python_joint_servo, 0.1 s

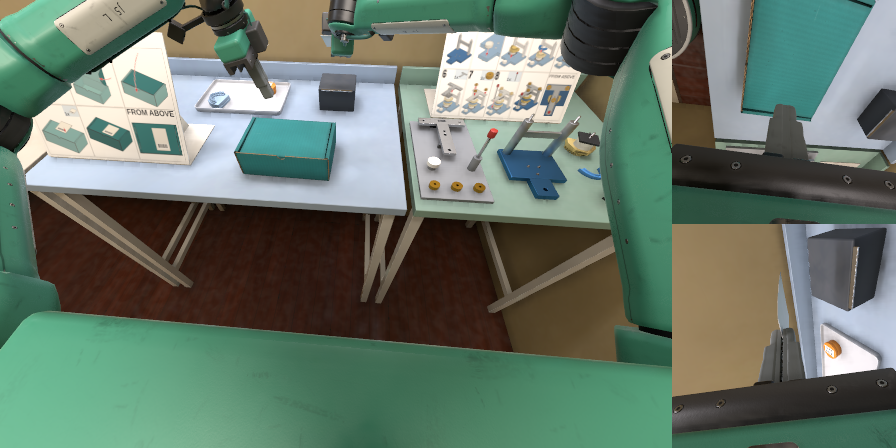R joints 115 2 -121 64 -115 41 -8, 863 63 241, 86 16 -48, -48 0 -87, 0. L joints 98 43 -78 92 -81 91 -37, 645 199 209, 13 -25 -96, 99 6 12, 0. Torso joints 557. Base. Camera 128 8 477, 57 5 -82, 8 -100 0
right.servo_j([2.003, 0.031, -2.107, 1.118, -2.013, 0.712, -0.148])
right.gripper.move(0.000)
left.servo_j([1.703, 0.753, -1.359, 1.611, -1.408, 1.584, -0.639])
left.gripper.move(0.000)
torso.move(0.557)
base.move(0.000, 0.000, 0.000)

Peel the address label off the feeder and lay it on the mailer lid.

right.servo_j([2.093, 0.058, -2.109, 1.328, -2.023, 0.860, -0.020])
left.servo_j([1.707, 0.726, -1.323, 1.467, -1.342, 1.574, -0.546])
